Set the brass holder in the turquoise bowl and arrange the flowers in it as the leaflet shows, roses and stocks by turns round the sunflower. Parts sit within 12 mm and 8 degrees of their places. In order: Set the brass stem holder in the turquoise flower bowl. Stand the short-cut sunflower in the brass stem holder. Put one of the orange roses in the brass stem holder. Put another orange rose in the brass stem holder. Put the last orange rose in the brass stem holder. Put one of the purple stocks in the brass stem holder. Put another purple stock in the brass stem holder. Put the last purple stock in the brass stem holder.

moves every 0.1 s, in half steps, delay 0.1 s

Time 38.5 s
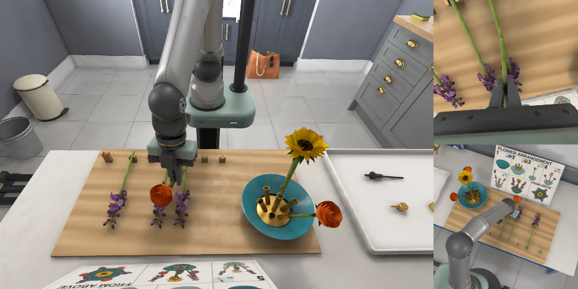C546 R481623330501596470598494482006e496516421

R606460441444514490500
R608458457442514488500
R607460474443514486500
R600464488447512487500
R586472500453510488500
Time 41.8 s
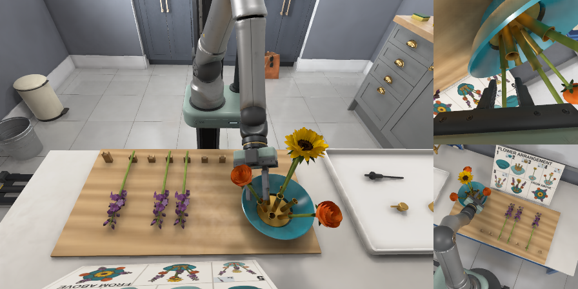C546 R529624324501546411590460481032e513518421

R472502536533486505500
R456506528543482505500
R445510523552480506500
R440516521555482509500
R436520520556486512500
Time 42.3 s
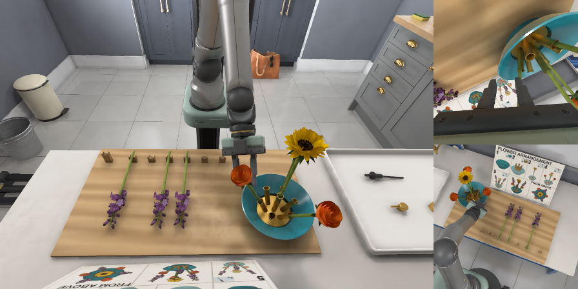C546 R519625333510575435594472482032e501513430

R438520520556488512500
R435520523555488514500
R435520528556490516500
R435516528556492516500
R437510528554492515500
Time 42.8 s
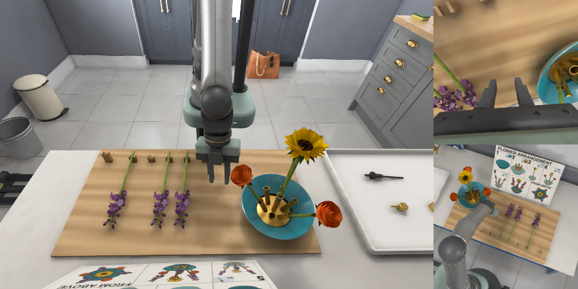C546 R501631341503598483598494483032e499517419

R437506528554492515500e510534437
R441502530555490514500e510538433
R444498527553490513500
R452498524548490511500
R461500521540492508500
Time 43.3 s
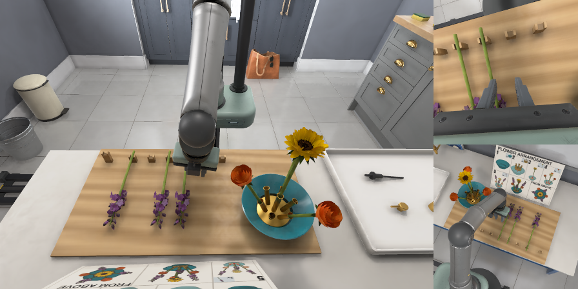C546 R484631348490594533599512494032e500526402

R472504517530494506500
R482508512522494505500
R491506507512496503500
R497502503504500500500
R500500500
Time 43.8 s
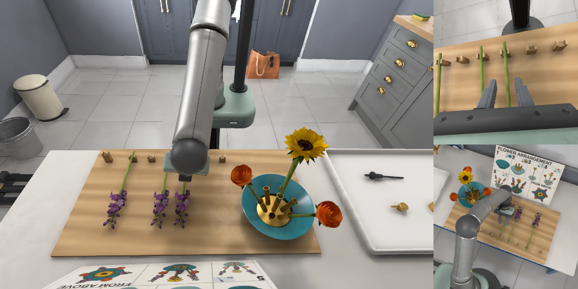C546 R479632352485584552599516502032e499532396

hold
R499502502
R497518507
R496534511
R497538512
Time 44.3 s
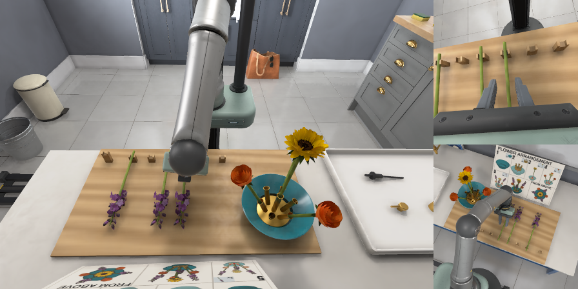C546 R478635353486584552599516502032e499533395

R497534512
R498528510
R498522506
R499512504
hold
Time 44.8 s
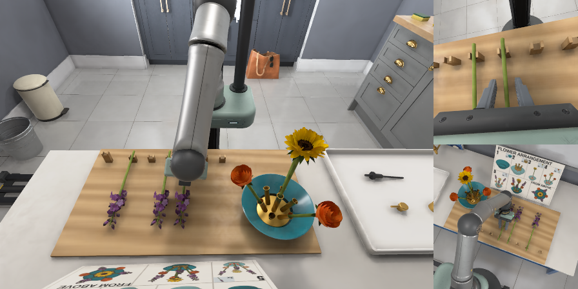C546 R478643355486584552599516502032e499534393

hold
R500500500500500500468
hold
hold
hold
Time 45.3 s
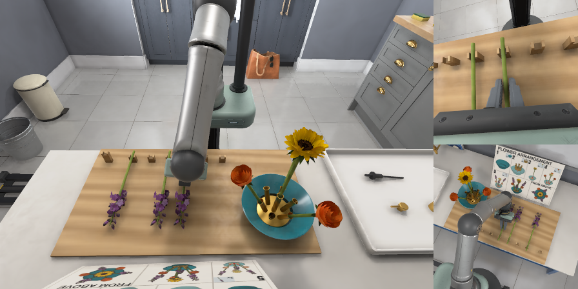C546 R478643356486584552599516502006e499534393

hold
hold
R503476499499500502500
R504450500497500503500
R519430501490504509500
R534422501485506516500
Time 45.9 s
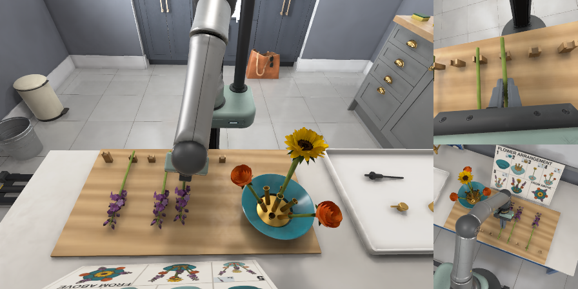C546 R480633356483586549598519500006e501529399

R554418500478506523500
R564420502472506527500
R568424502465504527500
R568428502461502527500
R569428500458500528500
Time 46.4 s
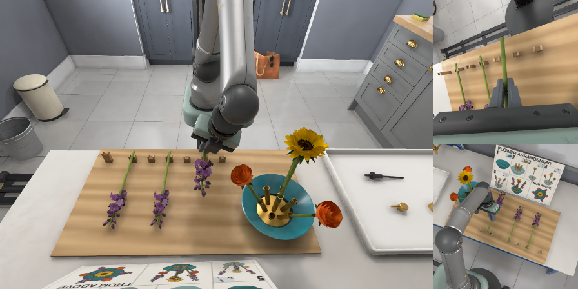C546 R497611356463590523590541486006e508517422

R570430498456498530500
R571432496454496529500
R571432494452494528500
R572436488450494527500
R574442482450492527500
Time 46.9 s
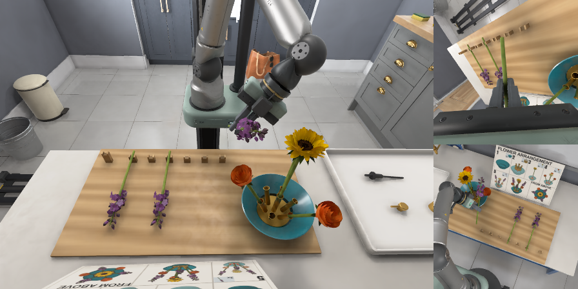C546 R517592354439577482578554468006e510512437

R579448476449492525500
R581458470447492524500
R588476458448492522500
R597492446447494520500
R596518437452500513500
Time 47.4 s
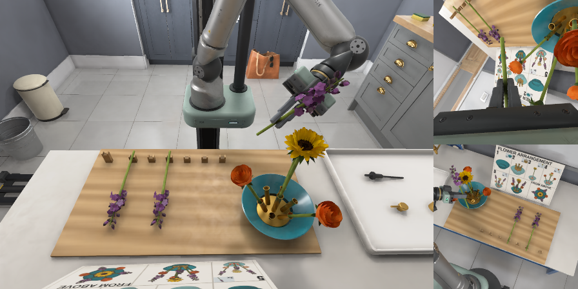C546 R541582344428544447569548446006e527518434

R590540433460502508500
R577560432468506504500
R564570437474508500500
R547572448482508497500
R531568461486506497500
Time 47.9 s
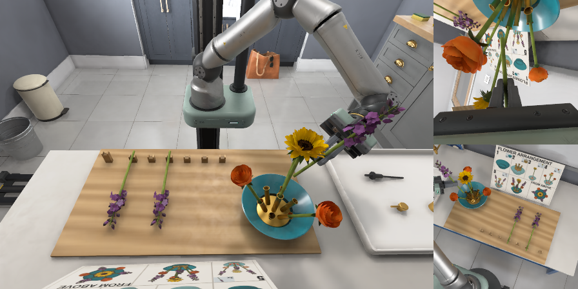C546 R561597327423525441564532430006e552540420

R513558473490504498500
R500546483491504501500
R497526492
hold
hold
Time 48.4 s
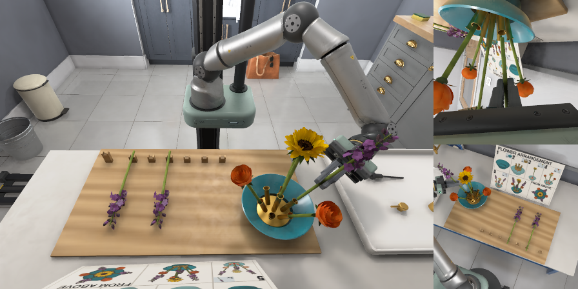C546 R563607323421521442562527426006e558549415

R494510498501500498500
R490520498
R487528499
R487532501
R483536500
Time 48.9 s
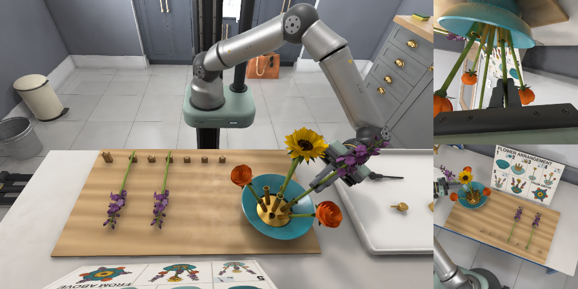C546 R560613323422522442562527426006e558550414

R481540499
R485536500
R489528500
R494514500
hold
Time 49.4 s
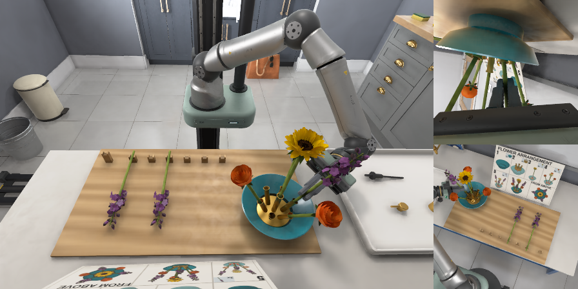C546 R557621323422522442562527426006e559553413

hold
R500500500
R500500500500500500526
hold
hold
hold
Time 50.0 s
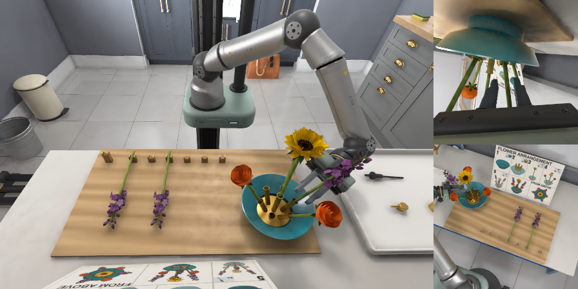C546 R557621323422522442562527426032e559552413

hold
hold
R517498516
R534498533501500498500
R533502557509498495500
R516506578520498489500
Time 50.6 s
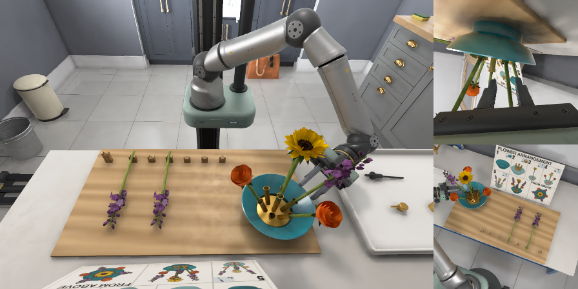C546 R562621330422525442563527427032e560550416

R487514596533498483500
R463524604541498478500
R440532601546498476500
R426536593551498475500
R411540576553500476500
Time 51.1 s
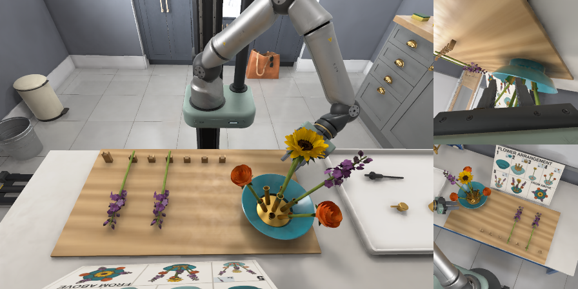C546 R551628357433560456572539443032e542529424

R403540560553500476500
R396536534550500477500
R392530511548500478500
R397524489542498480500
R400516475537496483500
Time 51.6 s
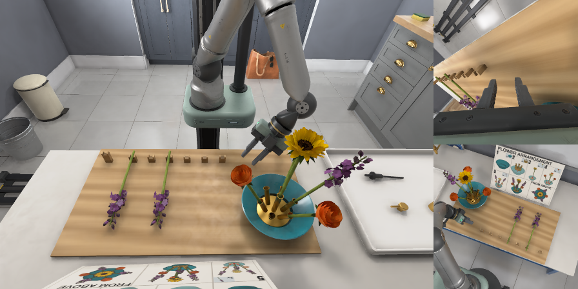C546 R523637364449585489582545464032e520520421

R401508467535496484500
R403500463533496483500
R405496462528494483500
R406492460528494483500
R407488463529494482500
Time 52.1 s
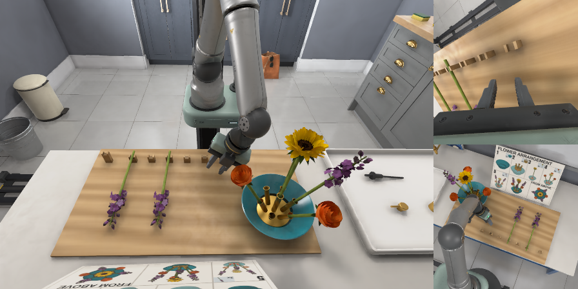C546 R496637354463592514590539481032e504522410

R406486464530492480500
R408484472530490480500
R413482476530490480500
R425482483527492481500
R439488491524494484500
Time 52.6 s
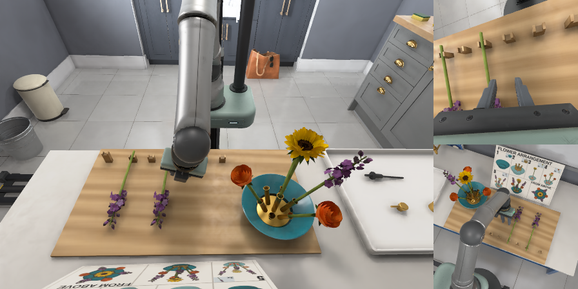C546 R471633347480590538597523497032e489529399

R454494497520496487500
R468498500518496488500
R484500502
R496500500503498499500
hold
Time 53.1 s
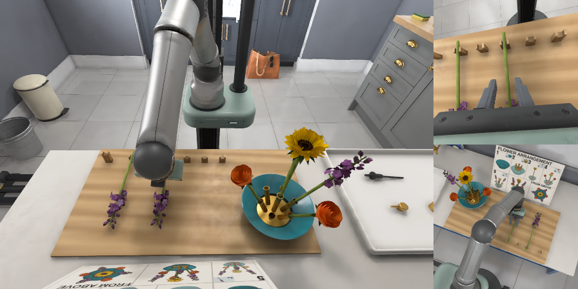C546 R464632346487586549599514502032e483533394

hold
R498518506
R497538512
R497540514
R497532512
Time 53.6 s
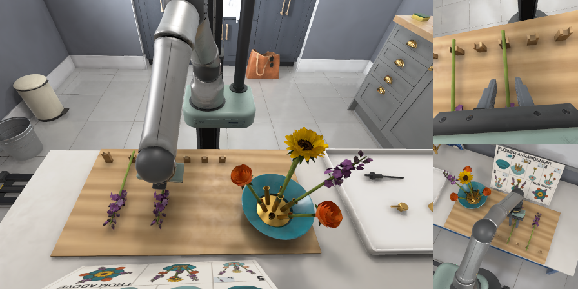C546 R463638348486586549599514503032e483535393

R497528507
R498522506
R499512504
hold
R500500500
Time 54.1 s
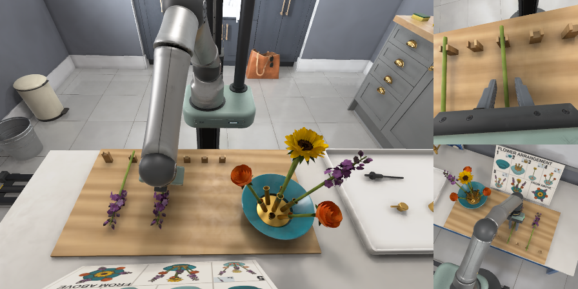C546 R463643350486586549599514503032e482536391

R500498500500500500468
hold
R500500500
hold
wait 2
R505482493495498496500
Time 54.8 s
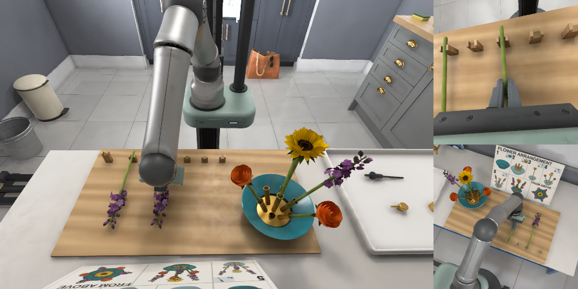C546 R463643350486586549599514502006e482536391

R510464485490492492500
R520462467480484485500
R532468448470476479500
R539470440462470472500
R544470438457466468500
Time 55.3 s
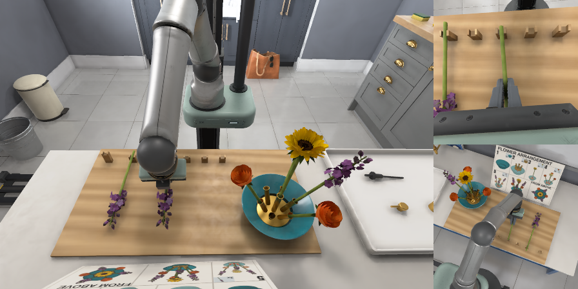C546 R469634341493595530599502516006e481529400

R545472441458464466500
R545472447458464464500
R543472457458464464500
R544470470458462464500
R547468485459462462500
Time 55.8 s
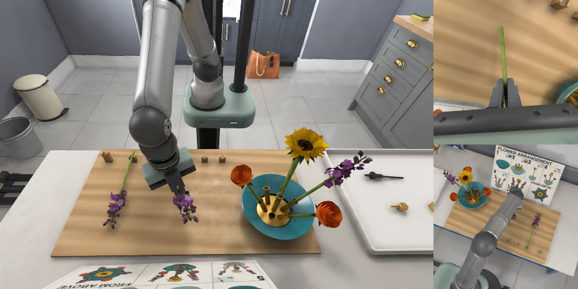C546 R481626327521597493584485552006e472524410

R548466498459462462500
R553462513459462462500
R562458529458462464500
R569452543458464464500e443498555
R579448551457466463500
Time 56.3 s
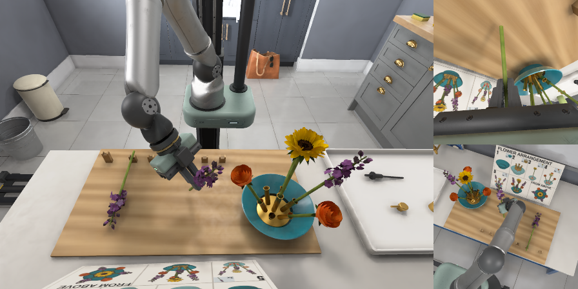C546 R496615329558576472554489583006e459522423

R590448556455470462500
R600448557454472464500
R604454548455474467500
R598464535457478468500
R578480521466482473500
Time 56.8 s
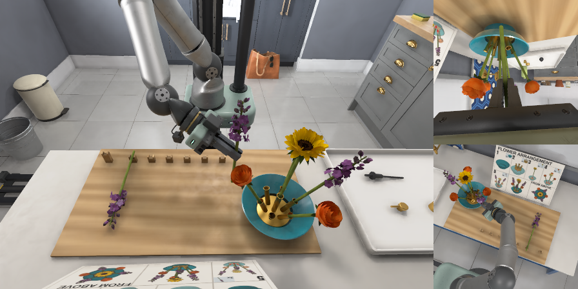C546 R523602343585540466530515594006e439530430

R554494511476488480500
R536506502484492487500
R520512497489492491500
R510510497493496495500
hold
